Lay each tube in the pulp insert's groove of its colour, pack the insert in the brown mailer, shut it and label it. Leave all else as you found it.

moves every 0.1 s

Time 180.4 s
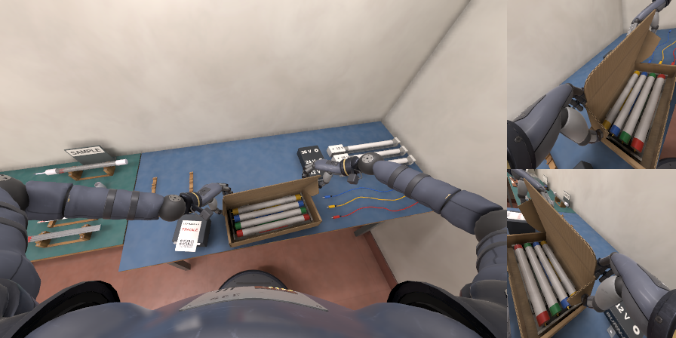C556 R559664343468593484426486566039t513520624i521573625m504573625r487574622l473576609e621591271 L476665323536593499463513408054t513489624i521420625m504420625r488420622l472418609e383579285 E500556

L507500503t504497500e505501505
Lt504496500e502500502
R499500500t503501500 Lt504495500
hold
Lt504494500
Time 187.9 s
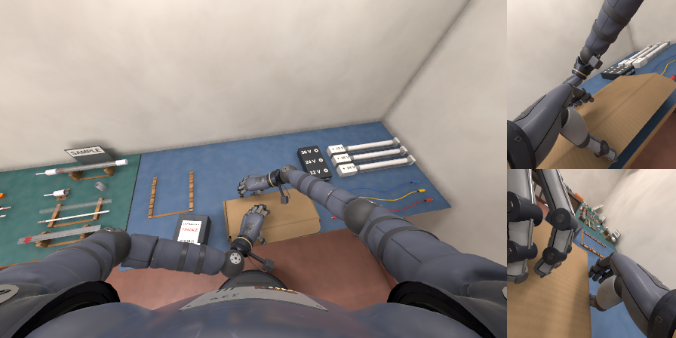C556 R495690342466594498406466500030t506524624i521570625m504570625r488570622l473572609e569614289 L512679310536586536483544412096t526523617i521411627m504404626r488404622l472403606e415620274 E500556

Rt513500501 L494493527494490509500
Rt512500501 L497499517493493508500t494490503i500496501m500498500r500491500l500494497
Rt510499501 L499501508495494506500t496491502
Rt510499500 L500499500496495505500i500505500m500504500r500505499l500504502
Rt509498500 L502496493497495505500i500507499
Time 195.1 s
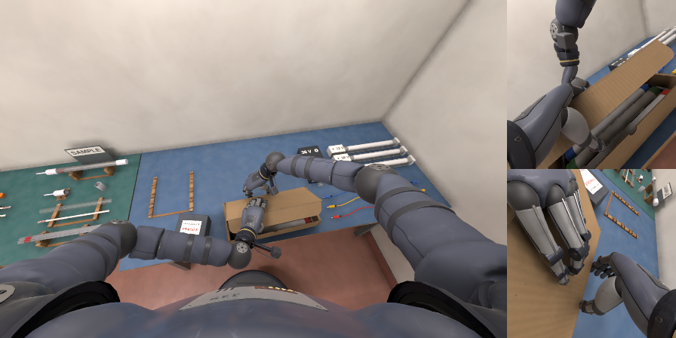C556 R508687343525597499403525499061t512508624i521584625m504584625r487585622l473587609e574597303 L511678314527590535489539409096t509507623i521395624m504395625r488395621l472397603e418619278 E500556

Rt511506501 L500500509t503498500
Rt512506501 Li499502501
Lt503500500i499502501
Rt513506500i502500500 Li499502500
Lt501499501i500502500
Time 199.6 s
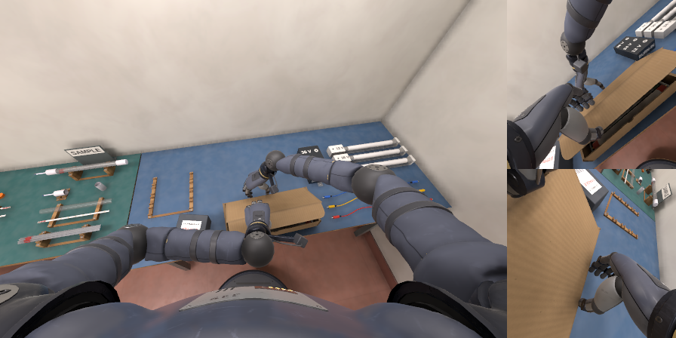C556 R507688344524597498403524498059t515510625i522584625m504584625r487585622l473587609e572598303 L510658303506599510500510401049t515485624i521421625m504421625r488420621l473418610e426622277 E500556

L499505508494500500500t500504500i500497500m500497500r500497500l500497500
L499506508494500500500l500498500e498496506
L499507507495500500500m500498500
Rt504504500 L499509503501500500500
L500511497506500500500
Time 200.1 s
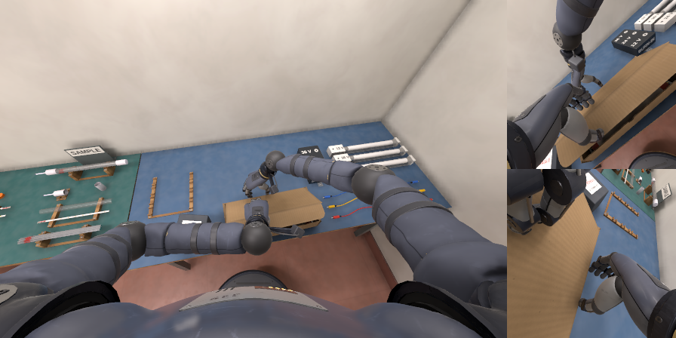C556 R507688343523597498403523498058t515511624i522584625m504584625r487585622l473587609e572598303 L509662305506600506500506400055t515488624i521419625m504418625r488418621l472416610e425621278 E500556

Rt504503500 L501512494508500500500
L501512495509500500500
Rt505501500 L500512496509500500500
Rt505500500 L500513497509500500500
L500513498509500500500
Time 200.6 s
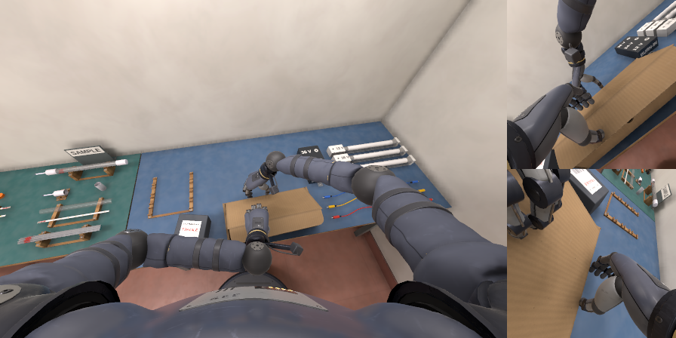C556 R507688343523597498403523498057t514512624i522584625m504584625r487585622l473587609e572598303 L509668304506597522500522402057t515490624i521419625m504418625r488418621l472416610e425623274 E500556

Rt506499500 L500513500509500501500t500498500
L499512503509500500500t500497500
Rt506499500 L498511506509500500500e501500500
L497511511508500500500t500496500
Rt506498500 L496511516505500500500t499495500
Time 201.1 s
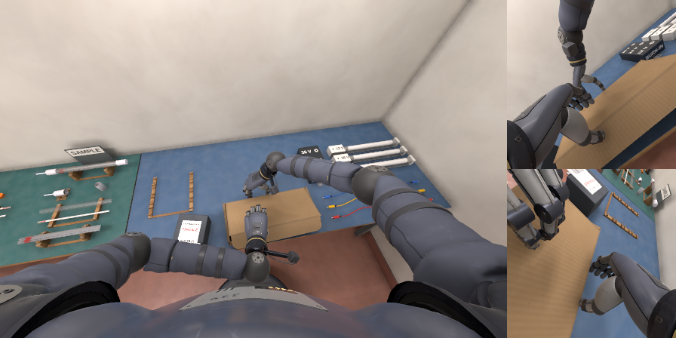C556 R507689343523597498403523498058t514511624i522584625m504584625r487585622l473587609e572598303 L509674307506593535500535406058t516492624i521419625m504418625r488418621l472416610e426624272 E500556

Rt507498500 L496509518
Rt507497501 L496506518499500500500t499492500
L497504513t499491500
Lt498486500
Rt508497500 Lt498482500
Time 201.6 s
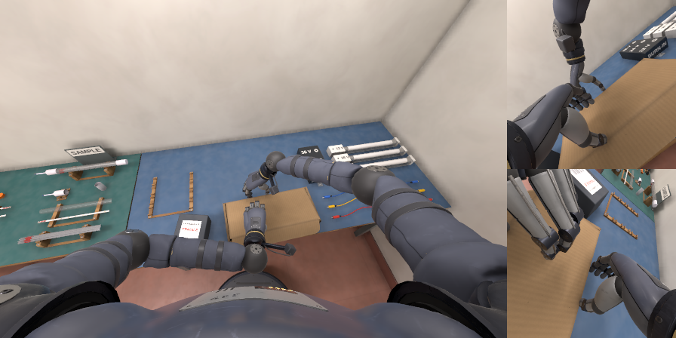C556 R507689344523597498403523498058t514511624i522584625m504584625r487585622l473587609e572598303 L508676312506594534500534406066t516499624i521419625m504418625r488418621l472416610e425624274 E500556

Rt508496500 Lt497479500
Rt509496500 Lt497477500
Lt497476499
Lt499477498
Rt511497500i500501500 Lt499476498
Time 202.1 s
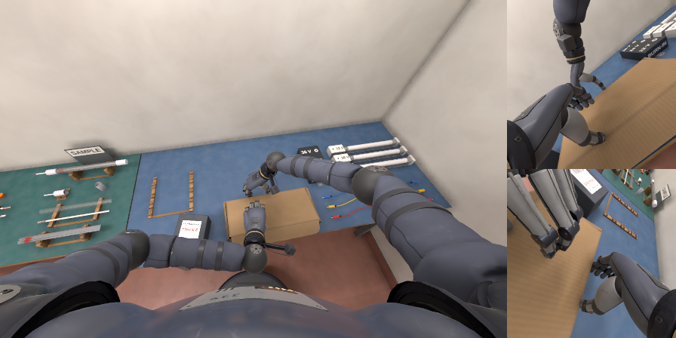C556 R507689344522597498403522498059t513510624i521584625m504584625r487585622l473587609e572598303 L508676311506594533500533406061t515494625i521419625m504418625r488418621l472416610e425624274 E500556

L498500505t499477498i500497500m500498500r500497500l500497500
Rt512496500i500501500 L500500499
L502500491502501501500t499479498i500496500m500497500r500496500l500497500
Rt513497500 L504500484503502501500t499482498i500497500m500496500r500497500l500498500e503503496
Ri500501500 L505501481504501500500t501485498i500501500m500501500r500501500l501500500e504504495
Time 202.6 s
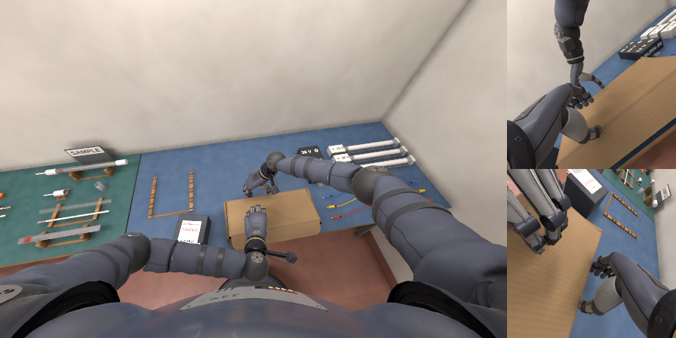C556 R508689343523597498403523498063t516507624i521584625m504584625r487585622l473587609e572598302 L509676306506593536499536407050t513479623i521414625m504414625r488414621l472411609e426624271 E500556

Rt512499500 L505502479504501500500t501498500i500496500m500496500r500496500l500497499
L506503478504500500500t501506501l500497499
Rt506501500 L504505479504500500500t501513502
Rt505502500 L503507482504500500500t501514501i500499500
Rt503503501 L502507488505500500500t501513500
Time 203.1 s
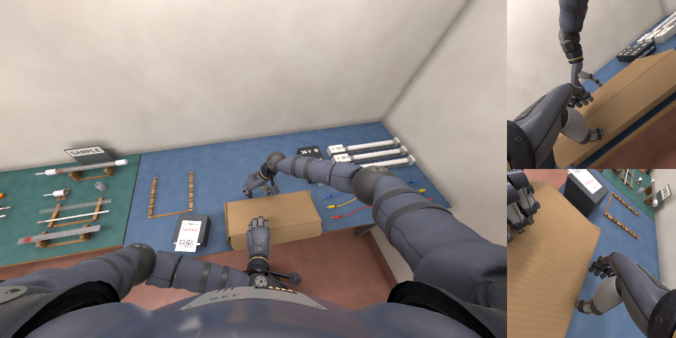C556 R508689343523597498403523498063t520506624i521585625m504584625r487585622l473587609e572598302 L511679296506590542499542409062t515488625i521411625m504411625r488410621l472409608e429628266 E500556

Rt502503501 L501505495505500500500t501510500
Rt501504501 L500504499504500500500
Rt501504500 L500504499504500500500t500504500
Rt500504500 L500503500503500500500t500503500
Rt500505500
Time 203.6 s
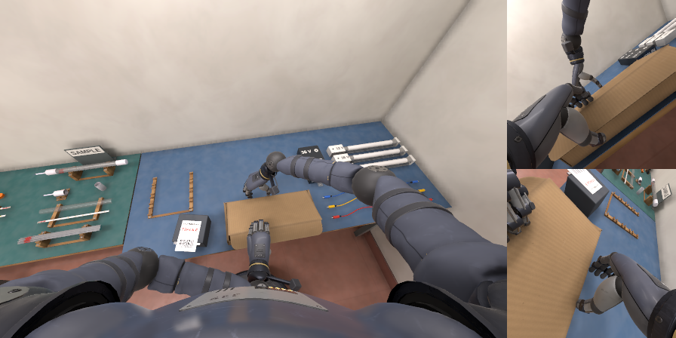C556 R508689343523597497403523498063t518507625i521585625m504584625r487585622l473587609e572598303 L511681296506587549499549413071t515497624i521411625m504411625r488410621l472409608e431629264 E500556

Rt500505500 L500500500t499500500
Rt499505500 Lt500499500
Rt499506499 L500500500
Rt498506499 L498500505501501500500
L496500511502502500500e495495509
Rt498506500 L495500516503502500500e494494512
Rt498505500 L495500518502502500500
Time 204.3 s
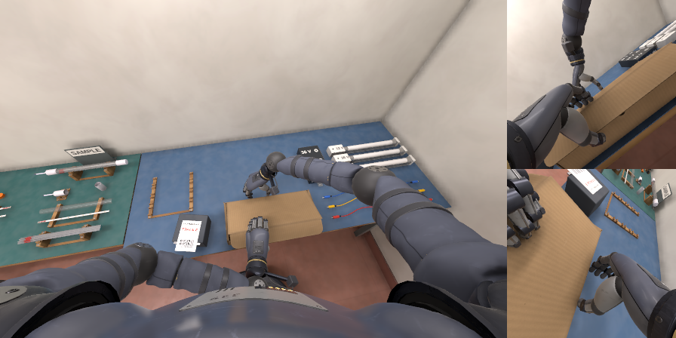C556 R508689343523597497403523499060t517509624i521585625m504584625r487585622l473587609e572598303 L510680300507586551497551414071t515496624i521411625m504411625r488410621l472409608e429628267 E500556

L495499519500501500500
Rt498505500 L496498521498500500500t499497500
L496499521496500500500
Ri501499500 L497500521494500500500t499495501
Rt502503500 L497501520493500501500t499492501i500505501m500502501r500506500l500505501
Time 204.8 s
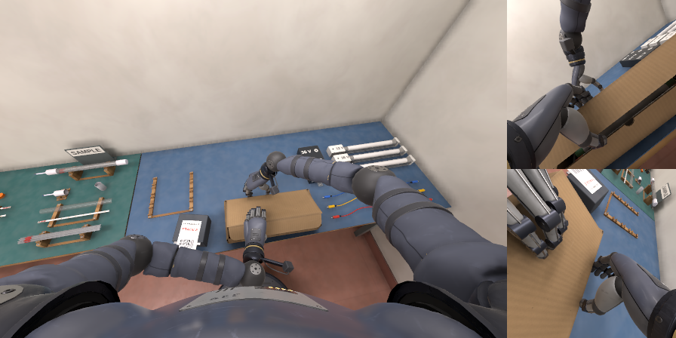C556 R508689344523597498403523499059t513510624i520585625m504584625r487585622l473587609e572598303 L509679309508588547496548412078t516501624i521408625m504409625r488410621l472409608e426625272 E500556

L497502518493500501500t500487501i500509501m500505500e496493512
Rt503503500 L497503516493500500500t500478501i499512501m500507500r500502500
Rt504502500i502499500 L497505514493500500500t501473500i499515500m500508500r500502500
L497506511494500501500t500475500i500513500m500506500r500503500
Rt505502500 L498507508t500480500i500512501r500503500
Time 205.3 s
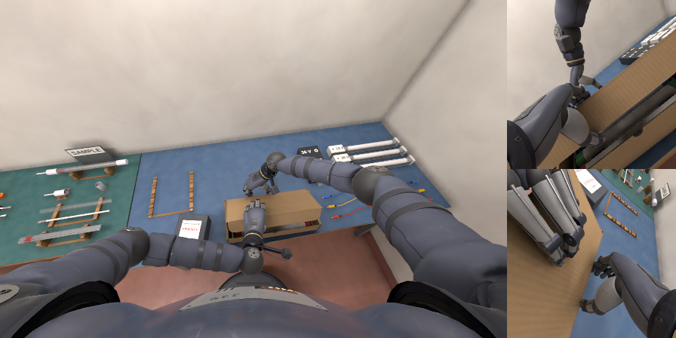C556 R508689344523597498403523499059t512510624i520585625m504584625r487585622l473587609e572598303 L508678314508591542495542409069t516494624i521410625m504411624r488414621l472414609e425623276 E500556

Rt506502501 L498508506495499501500t500488500i500508501m500503501
Lt500493501i500506501m500502501
Rt506501501i502499501 Lt500496501i500505501m500501501
Rt507501500 Lt500497501i500504501
L498506503497500501500t500489500i500507500
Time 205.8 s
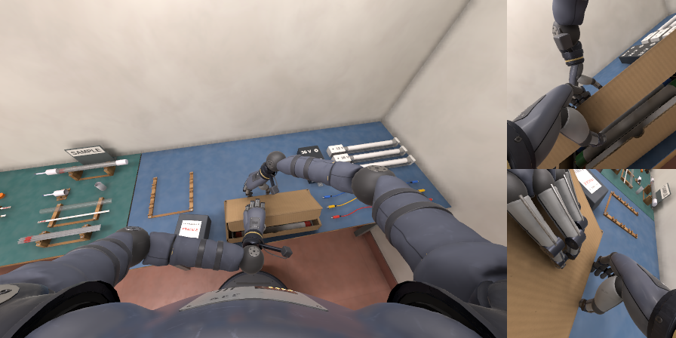C556 R508689344523597498403523499059t514510625i521584626m504584625r487585622l473587609e572598303 L508679314508591540496541409073t516498624i521409625m504410625r488414621l472414609e425623275 E500556

L498505503499500501500t501477499i500512500m500505500
L498505503500500501500t501464496i499518500m500508500r500503500
Rt506501500i501499499 L498505503501500501500t501466496i499519500m500509500r500504500
L499506502502500501500t502471495i499525498m500514499r500506500l500504500
L499507501502499501500t503480496i499525498m500514499r500507500l500505500
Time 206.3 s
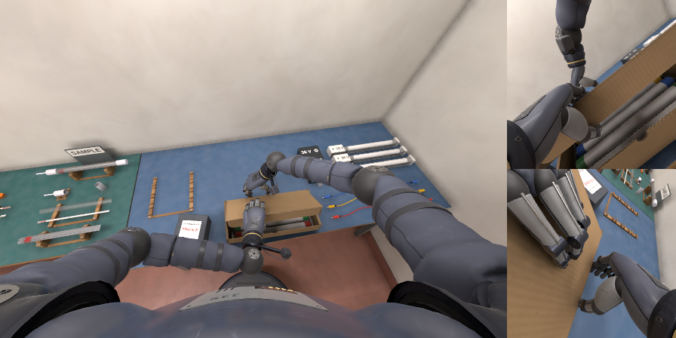C556 R508689344523597498403523499060t515509624i522584625m504584625r487585622l473587609e572598303 L508678316507588547495547412049t514477623i521412625m504414625r488417621l472415610e426623275 E500556

L499507501502499502500r500507500
L499507500502499502500t504485497i499521498r500506500
L499506500501499501500r500506500
Ri499500500 L498506499500499501500
Ri499501500 L498506499499499501500t505488498i499517498r500501500
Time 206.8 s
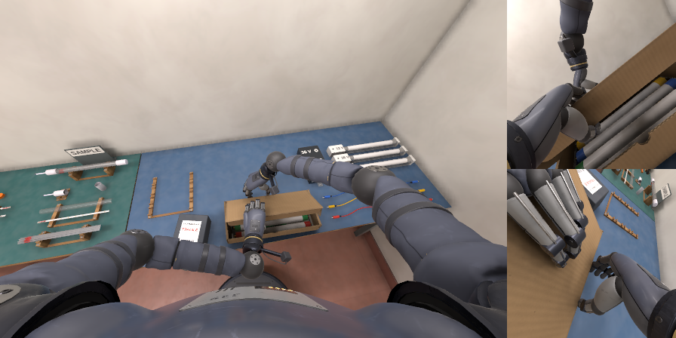C556 R507689343523597498403523499060t516509624i522584625m504584625r487585622l473587609e572598303 L508678317506583555494556417040t514475623i521418625m504420624r488423621l472419609e427624274 E500556

L498505499499499501500t505491498i499515498m500505499r499499500
Lt504494499i499510499m500504499
Lt504498500i499508500m500503500
Rt503502501 Lt503501501r500499500
L499504500i499510500m499502500
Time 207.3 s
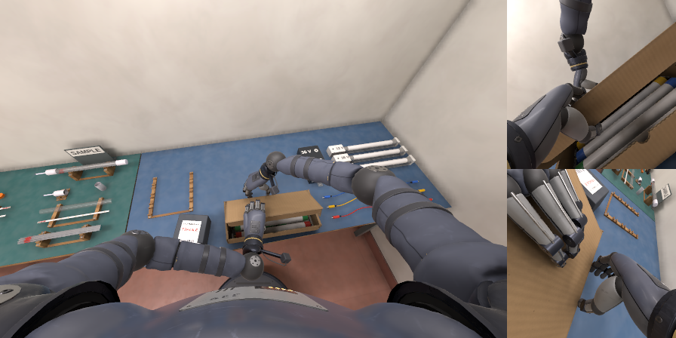C556 R507689343523597498403523498060t516509624i521584625m504584625r487585622l473587609e572598303 L508679316506583556494556418044t516478624i522418625m505420625r487422621l472419609e428624273 E500556

Lt502495499i499511499m499503499
Rt503502500 Lt502489498i499511499
hold
Rt502501500 L498502498498500500500t501495500i499505500m500501500
L498498493498500499500t500502500i500499500m500500501e496498501
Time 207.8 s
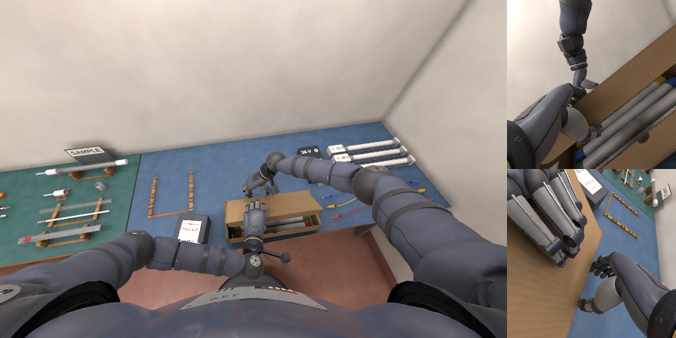C556 R507689343523597498403523498060t516509625i521584625m504584625r487585622l473587609e572598303 L507679316506583556494556417045t516479623i521418625m504420624r487421621l472419609e427624273 E500556

L498495489498501498500t500503500i500499500m500499500r500498500l500498500
L499493486498501498500t499501500r500499500
Rt501502500 L501491482499500498500t499500500i500501500m500500499r500498500l500497500
L503489478501500499500t498501500i500499500m500499499r500497500l500496500
Rt500502499 L504487475t497500500i500501500l500498500
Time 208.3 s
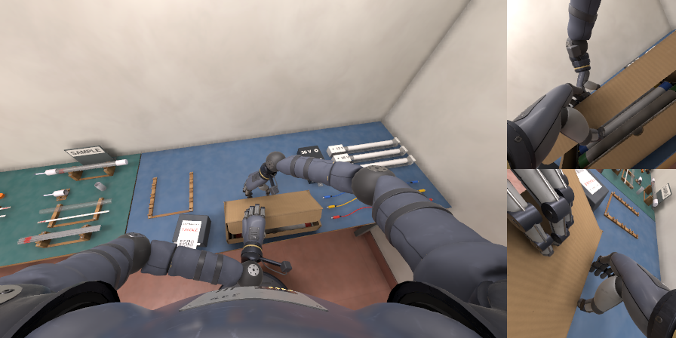C556 R507689343523597497403523499060t517509625i521584625m504584625r487585622l473587609e572598302 L508676310509583555495555417059t518487624i521412625m504414625r487417621l472416609e426625271 E500556

L504486475r500499500e501503494
L503486478498500500500t498499500m501502500e501502497
Rt500502500 L503486484496500500500i500503500
L502486491494500500500
L501487498493500501500t501500500
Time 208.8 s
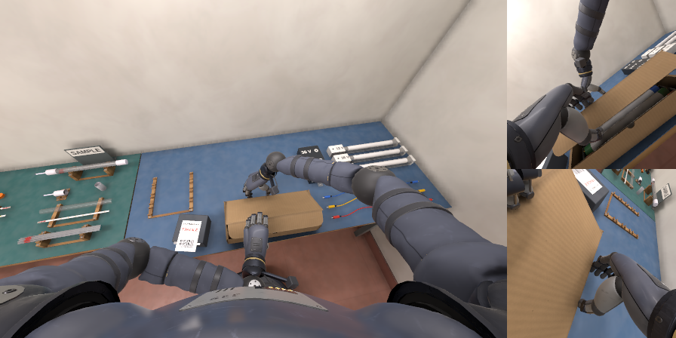C556 R507689343523597497403523499060t516509624i521584625m504584625r487585622l473587609e572598303 L509667298509586551495552414056t515486624i521414625m504415624r487416621l472414610e425626269 E500556

L500490503492500501500t500503500i500502500m500501500
Rt500502501 L500492506492500500500t500504500m499501500l500499500
L500494507492500500500m499501501
L499496507493500501500m500500501
L499498508493500501500
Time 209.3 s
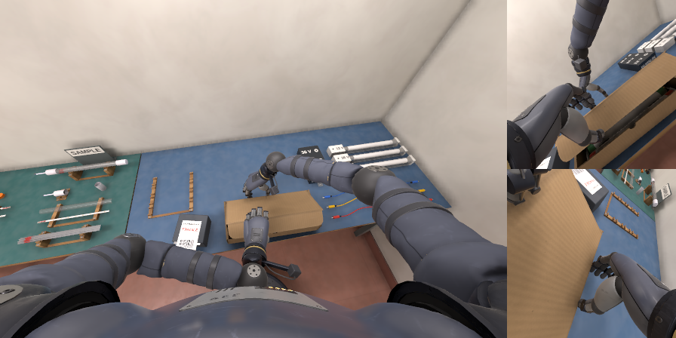C556 R507689343523597497403523499060t515509625i521584625m504584625r487585622l473587609e572598303 L509664301508592538494539408059t515490624i521416625m504416625r487416621l472413610e424624271 E500556

L500498508494500500500
L500498506496500500500
hold
hold
Rt499503500 L500500501499500500500
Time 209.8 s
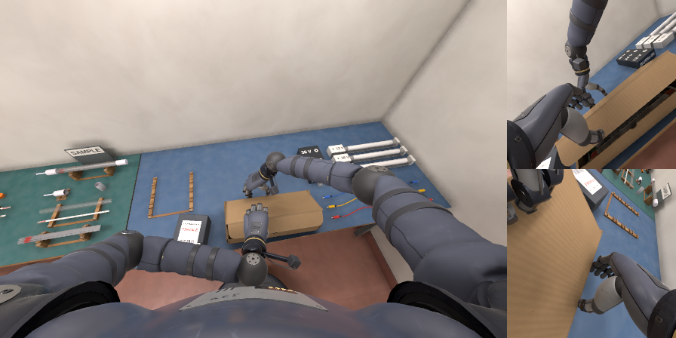C556 R507689343523597497403523499060t515509625i521584625m504584625r487585622l473587609e572598303 L509663303507594532494533406059t515490624i521416625m504416625r487416621l472413610e423623273 E500556

L500503502497500500500
L499506504495500500500e498497505
L499508504494500500500
L499509504495500500500
Rt499503499 L499513504
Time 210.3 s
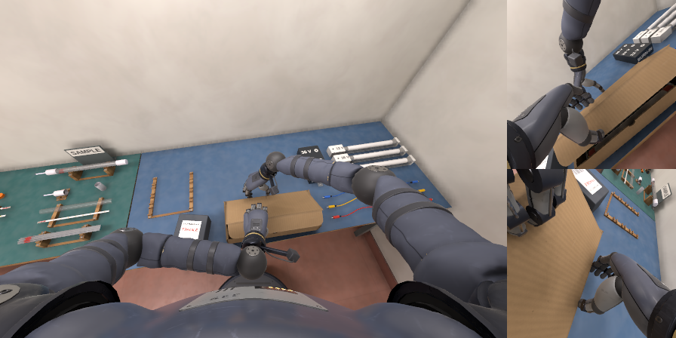C556 R507689343523597497403523499060t515509625i521584625m504584625r487585622l473587609e572598303 L509666304507597525494525403059t515490624i521416625m504416625r487416621l472413610e423622274 E500556

L499517504
L499518505502501500500
L499517508504501500500t499500501
L498515512503500500500
L497512514e501497505
